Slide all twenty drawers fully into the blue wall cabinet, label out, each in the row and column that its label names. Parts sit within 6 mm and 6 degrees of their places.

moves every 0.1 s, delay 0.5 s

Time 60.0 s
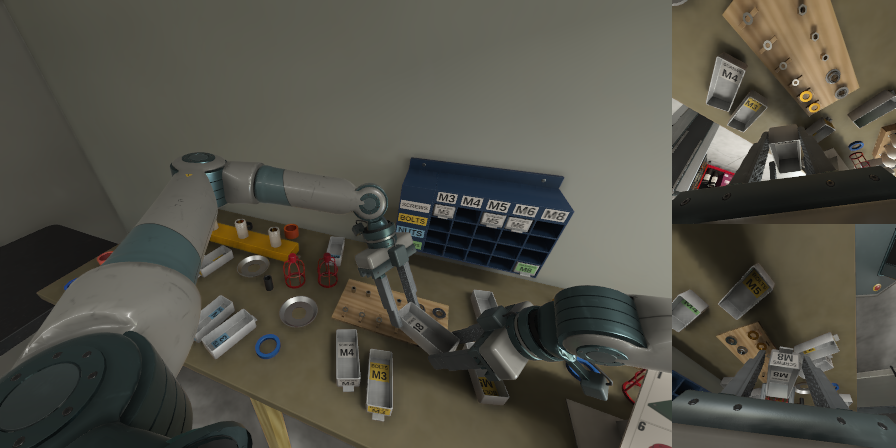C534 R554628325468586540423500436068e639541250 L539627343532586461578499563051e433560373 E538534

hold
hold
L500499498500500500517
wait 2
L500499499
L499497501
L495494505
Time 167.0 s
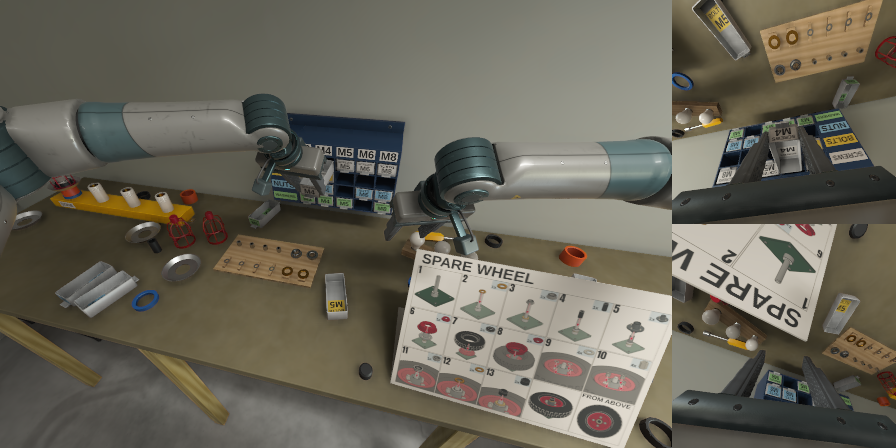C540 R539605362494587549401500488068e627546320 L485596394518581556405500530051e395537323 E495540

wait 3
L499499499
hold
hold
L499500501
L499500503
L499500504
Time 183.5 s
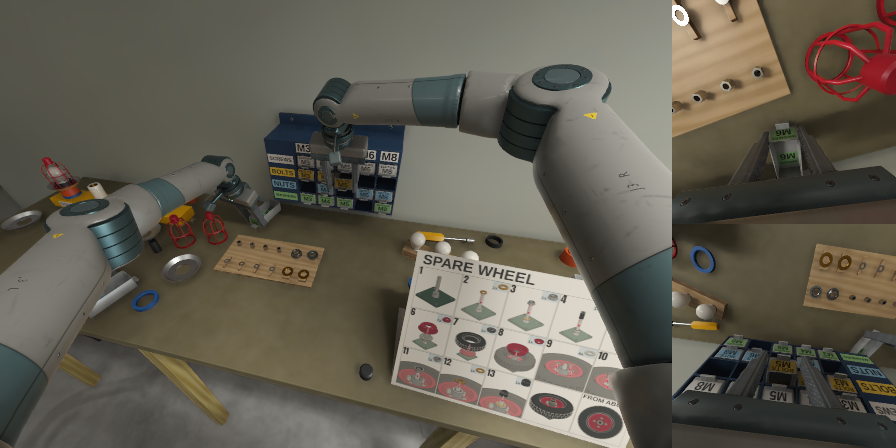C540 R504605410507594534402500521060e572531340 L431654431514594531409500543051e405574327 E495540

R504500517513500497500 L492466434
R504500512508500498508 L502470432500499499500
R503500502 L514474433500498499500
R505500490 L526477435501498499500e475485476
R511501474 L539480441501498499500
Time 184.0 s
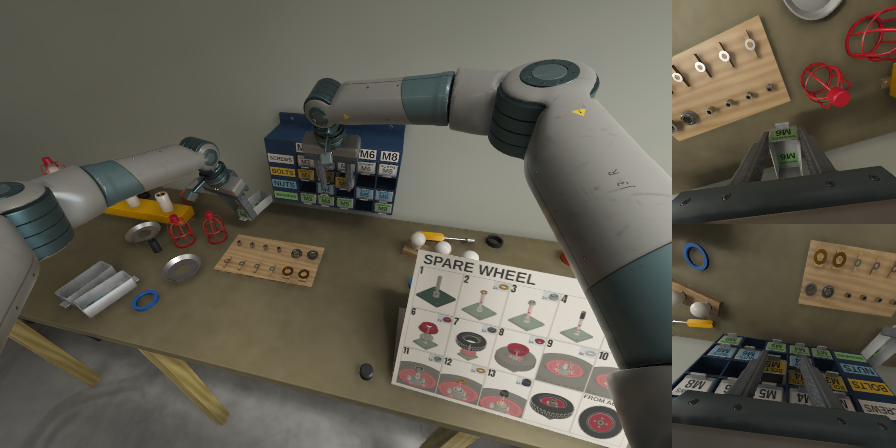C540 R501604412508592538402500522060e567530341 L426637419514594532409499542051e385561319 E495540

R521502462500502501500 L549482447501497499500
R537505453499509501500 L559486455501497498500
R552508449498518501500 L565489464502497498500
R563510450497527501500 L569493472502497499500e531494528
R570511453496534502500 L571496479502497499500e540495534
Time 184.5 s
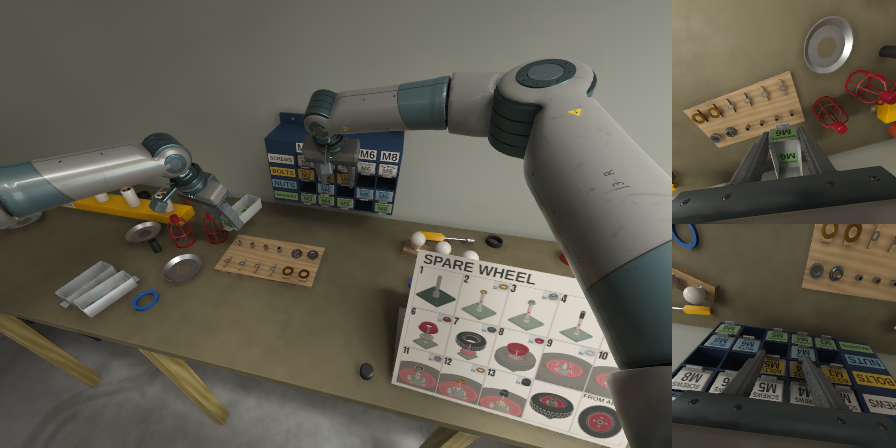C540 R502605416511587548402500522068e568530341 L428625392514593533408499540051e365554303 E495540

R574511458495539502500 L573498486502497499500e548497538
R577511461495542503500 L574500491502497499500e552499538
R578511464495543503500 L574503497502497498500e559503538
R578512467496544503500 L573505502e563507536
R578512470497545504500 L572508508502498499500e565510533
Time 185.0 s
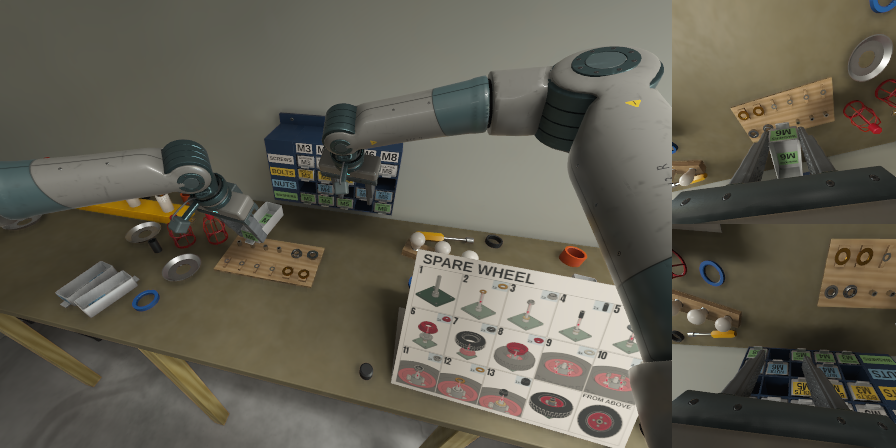C540 R517607399517587545407499537068e582527338 L450619375514592537407500536051e368550307 E495540

R577512472497545504500 L570510514502498499500e566509529
R577512474498545505500 L566513519502498499500
R576512476498545505500e548513474 L560514523
R576512478499545505500 L548513525502499499500
R574511480500545504500 L536511525
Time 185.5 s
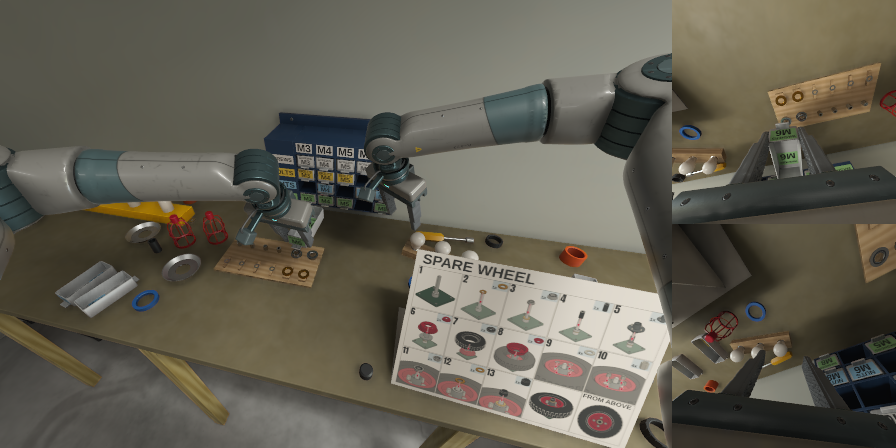C540 R548612383534591525442499582068e600528333 L480620372513591539405500532051e390549322 E495540

R574511482501544504500 L522507521
R573512483502544504500 L511504515
R573513485502544504500e539517466 L504501508
R573513486503544504500e535514466 L501500503
R573513488504545503500e531516468
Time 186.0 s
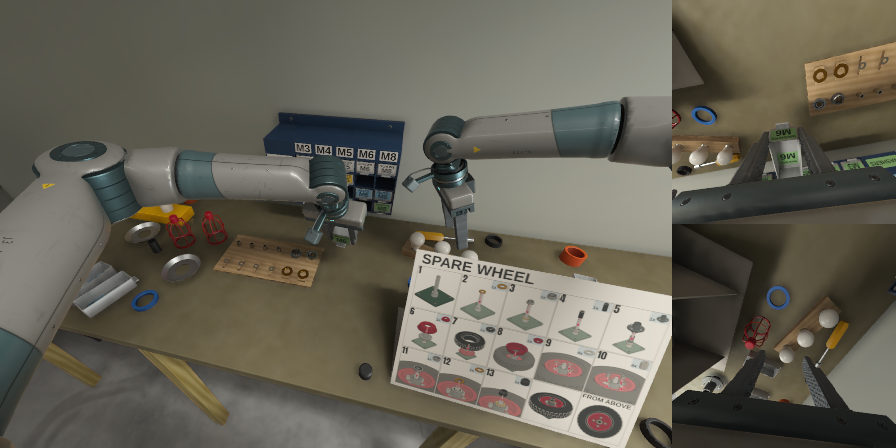C540 R579618373534594499504500600068e620533322 L506625380513590541404500529051e416553332 E495540

R573513490504545502500e528517468
R573514491504546502500e523517473
R573515493505546501500
R573517494506546501500
R573518497506546500500
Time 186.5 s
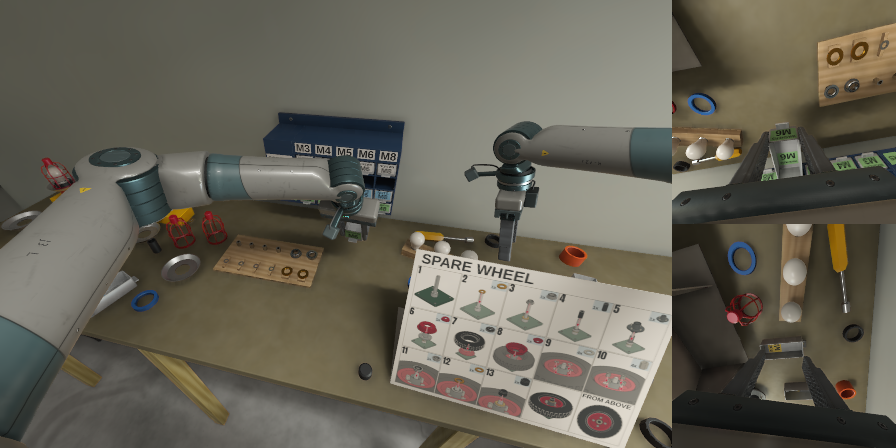C540 R613624367519596481568500573068e642541304 L513628386513590542404500529051e423556333 E495540

R570518499506544499500
R564520502505541499500
R553520503504532498500
R540520505503523498500
R525517505502512498500
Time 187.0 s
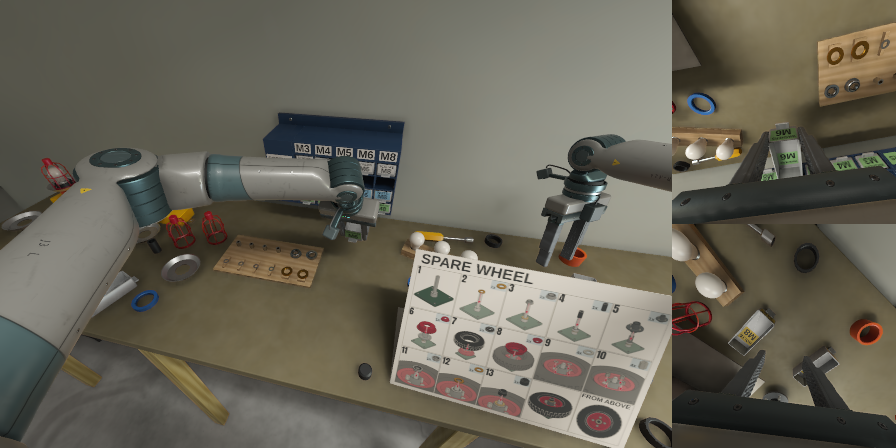C540 R641630364504598479598500522068e649546295 L512628387513590542404500529051e423556333 E495540

R513514503
R505508501501501499500
hold
hold
hold
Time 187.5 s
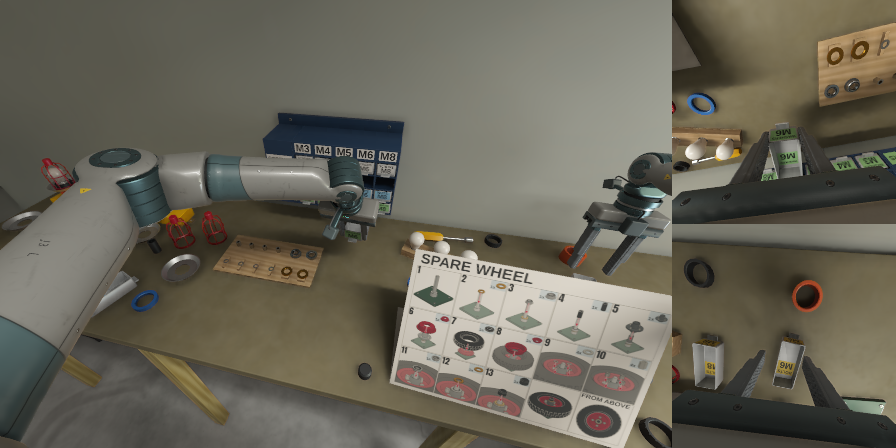C540 R666639365495599486595501468068e651553293 L512628387513590542404500529051e422556334 E495540

hold
hold
R498498499
R497498499 L498499500
R496498499
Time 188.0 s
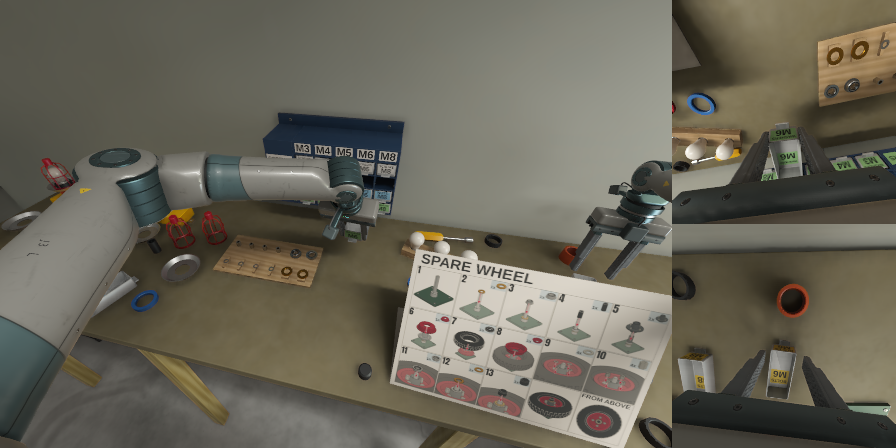C540 R670643366495599487593500463068e650555295 L512628387513590542404500529051e422556333 E495540

hold
L498499499
hold
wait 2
R499506497 L499499500
R499515497 L499499502499500501500
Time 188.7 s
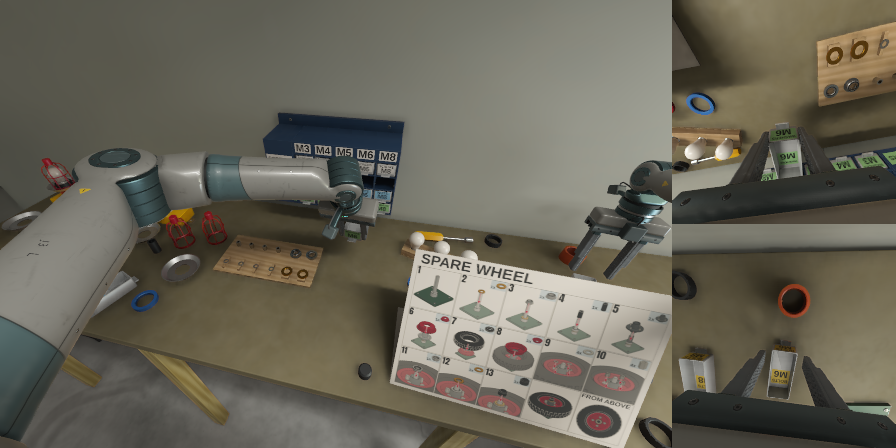C540 R670643366495599487593500464068e650555295 L512628387513590542404500529051e422556333 E495540

R499524497e494510511 L499500503
R499528498 L499501504
R499525498 L498502505
R499519498500500500500 L497502506
R499510499 L499500506499499500500
R499504499500500500472 L502497507498498500500
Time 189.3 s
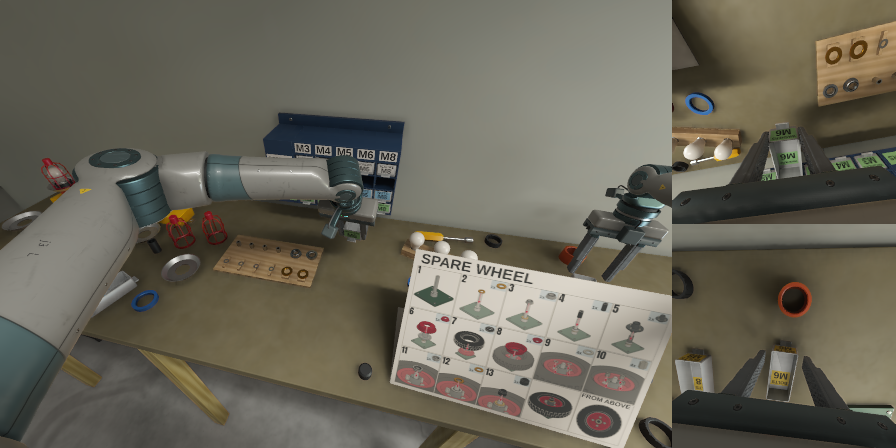C540 R669647366495599487593500464068e650557295 L512628388512590541404500529051e423556334 E495540

L506494511495495501500
R499499499 L510491516492493502500
L512491525492493502500
L512493534495495501500
L511495539
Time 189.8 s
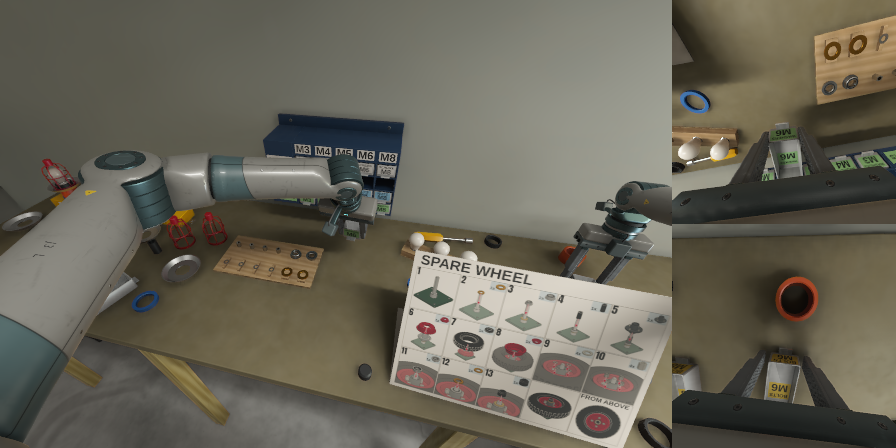C540 R670656366495599487593500464057e648560297 L512629391512591540404500529051e424557334 E495540

L509497539500499500500
L507498531
L504499521
L502499511
hold
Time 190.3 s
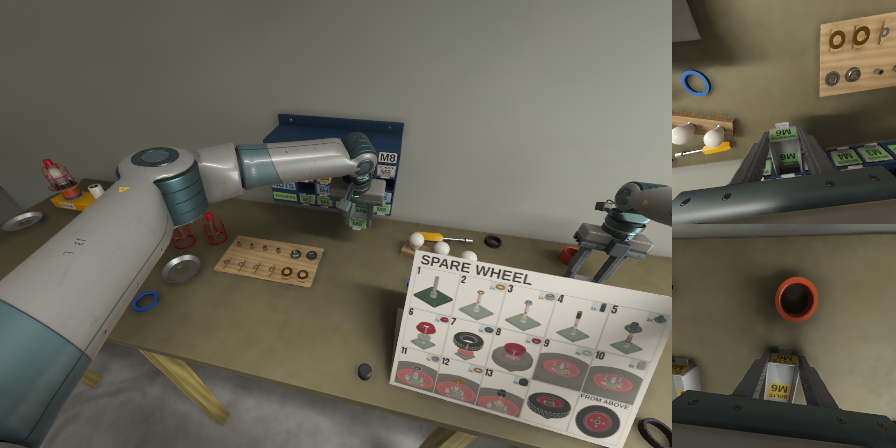C540 R670656366495599487593500464051e648560298 L516627400507594532402500522051e436556335 E495540

hold
hold
hold
L499499499500500500510
L499499499500500500509
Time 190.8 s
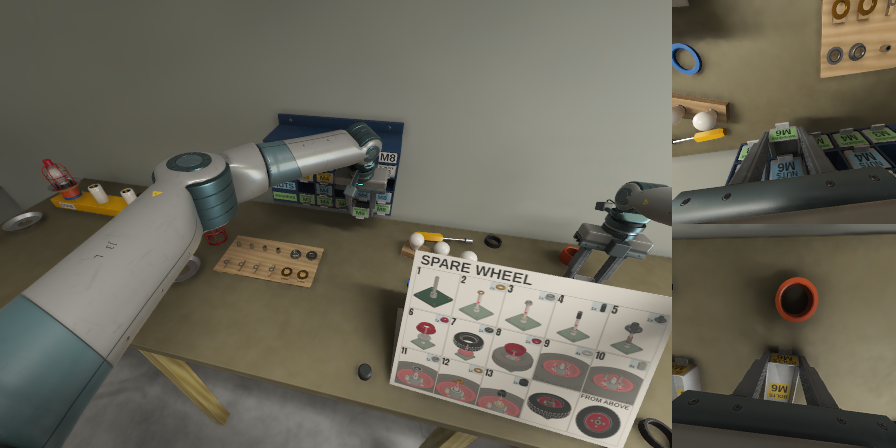C540 R669656366495599487593500464051e648560297 L519627411507594532402500521051e447558335 E495540

hold
hold
R499496498 L498498494
R498490498 L497498488501500500500e491497501
R495478499 L496497482e486496501
R488463500 L495497479
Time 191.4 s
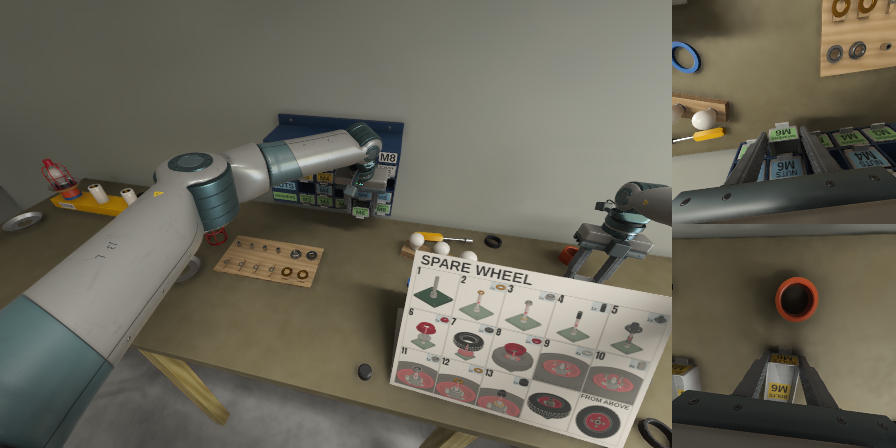C540 R669656366495599487593500464051e648560297 L519627411507594533402500521060e448558335 E495540

R476454502500497500500 L500497480
R462451505500493500500 L507498485499500500500
R449454508499486500500 L513498494500500499500
R438460510499479501500e492480511 L514499506503500499500
R431466511498473501500 L510500516508500498500e509504499
R426470510498469501500 L506500522514500497500e502504500
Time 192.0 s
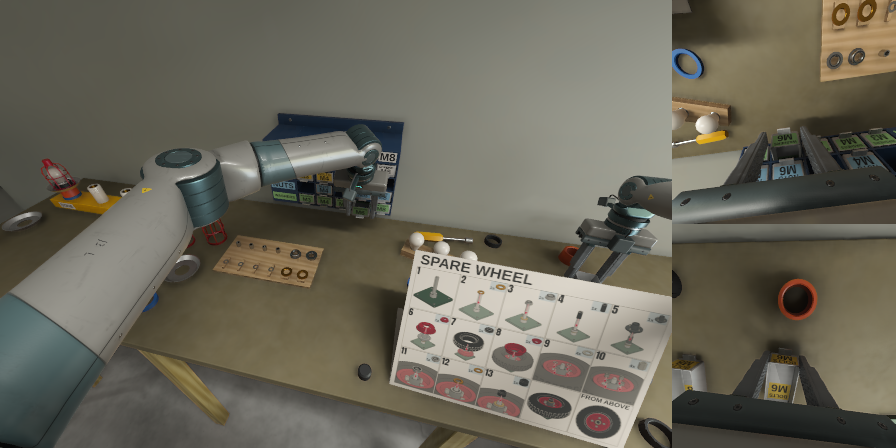C540 R668651366495599487593500464051e649558295 L518627407507594534402500521060e443557335 E495540

R424474509499466500500 L504499521515500497500e498503500
R423477507499464500500 L502499516512500497500
R423480506499463500500 L501498507507501498508
R423482504498462500500 L497499496
R423483503498461500500 L487499486501500500500
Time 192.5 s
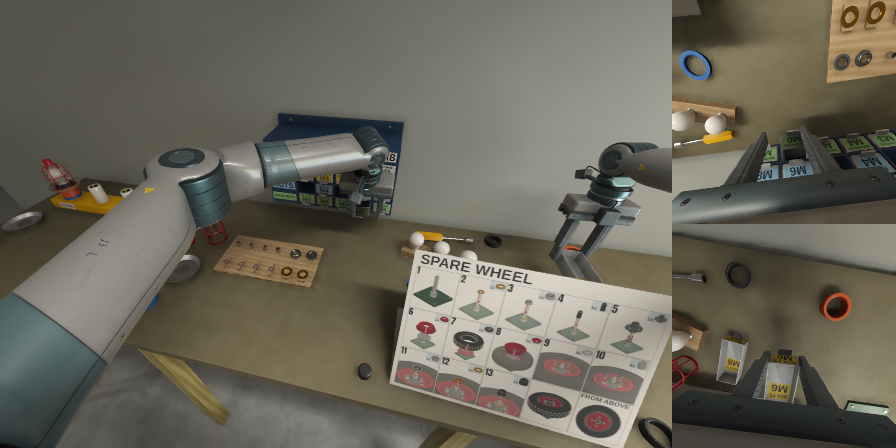C540 R648633370498599486599500484051e649548295 L522626406508593536402500521060e445557335 E495540

R422484501498460500500e469486531 L473500476500499500500
R421484500499459500500e467486531 L457499469499495500500
R421485498499458500500e464485531 L441499467499488500500
R421485497499457500500e462487531 L429500467498479500500e449493494
R422487495499455499500e459487531 L423501470498472500500e453494493
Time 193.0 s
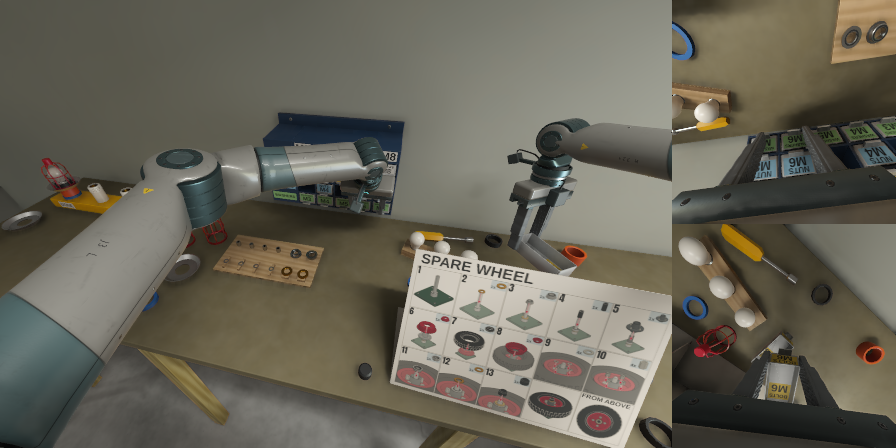C540 R617624373507599485594499535051e642542304 L523626412511586549402500521068e443557335 E495540

R423487494499454499500e457487530 L420501473497467500500e457495491
R424488494499452499500 L418501475497464500500e461498491
R427488494499452499500 L417501476497462500500e463499490
R430489493500451499500 L416501477497461500500e463502489
R434490494500451499500 L416502478497460499500e464502488
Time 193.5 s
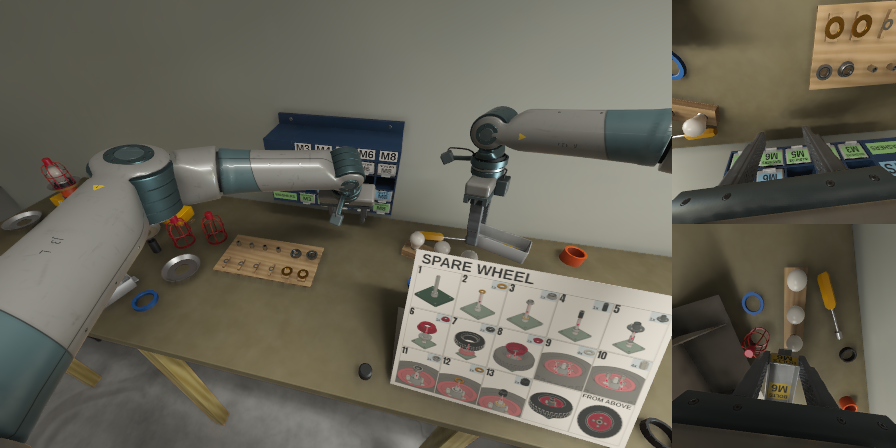C540 R582617374516598491552500585051e626534319 L503626399503587550400500506068e421554333 E495540

R438490495500451499500 L416502479497459499500e464505487
R442492498500451499500e475497512 L416503480498458499500e464505485
R446491501501451499500e472499512 L417502481498458499500e464505485
R451493504501451499500e475502510 L418503481498458498500e464506483
R455492508502452499500e478501509 L419502481498459498500e464506481
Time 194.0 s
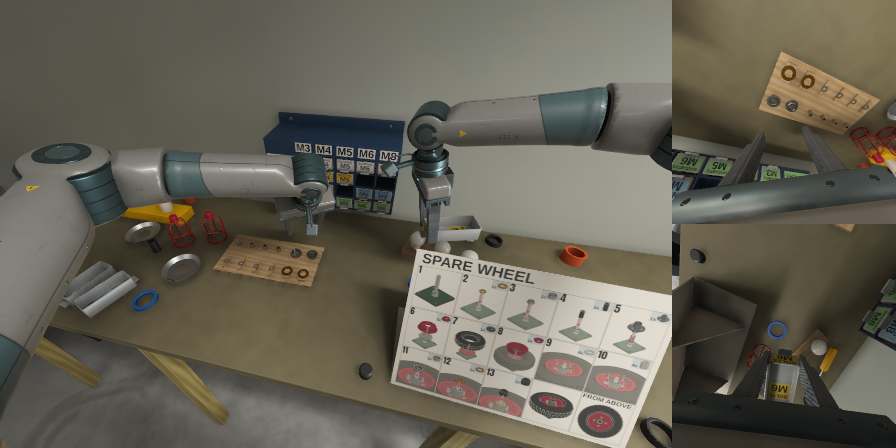C540 R554613372521598501492500600051e612530327 L473627390482588544408501462068e407553329 E495540

R460493512501454500500e482504508 L420503482498459498500e465507480
R466493516502458500500e488505506 L420504482499458498500e467508480
R474495521501465500500e488507506 L422504483499458498500e469508479
R481496526501474500500 L423504483500458498500e470507479
R488497526501483500500 L423505484500458498500e472509478
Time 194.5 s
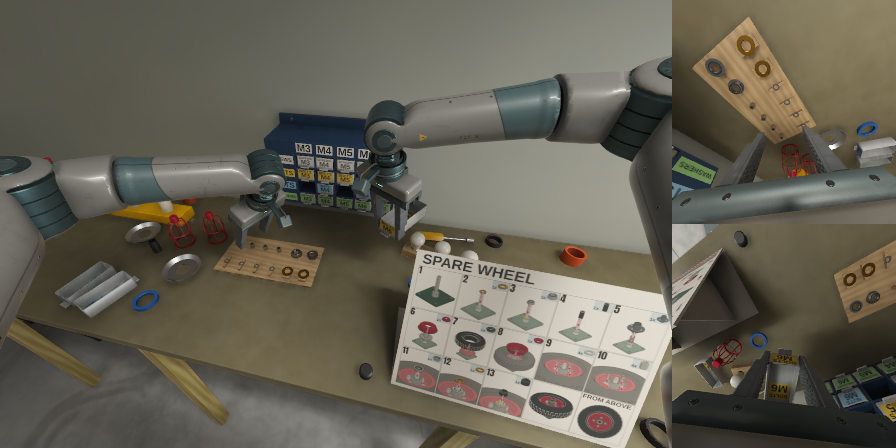C540 R531610372516597516429500570051e599528333 L439628383464590524445501417068e391555323 E495540

R493498522 L423506484501458498500e474509479
R498498515 L424507484501457498500e477509480
L425508484501457498500e481507483
L428510485501458498500
L432511486502460499500
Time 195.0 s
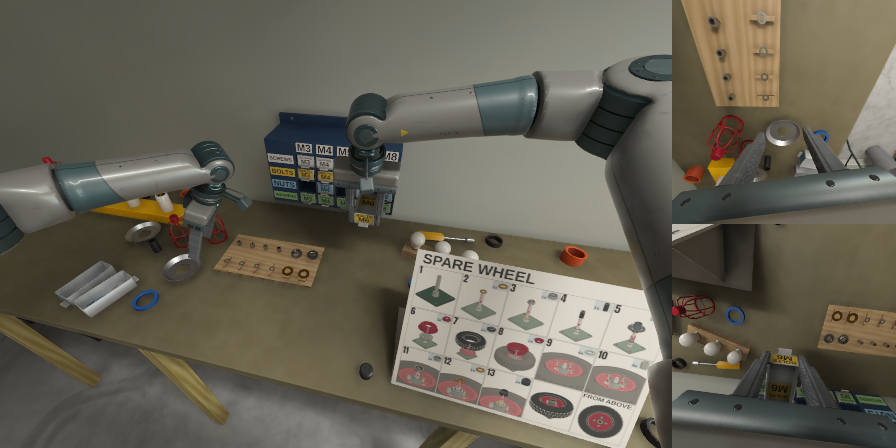C540 R517607379505597523402500520051e593529335 L406630376460592499502500400068e377557313 E495540

L442514488502466499500
L452516490502473500500
L467516493501483500500
L481515495501491501500
L492510498
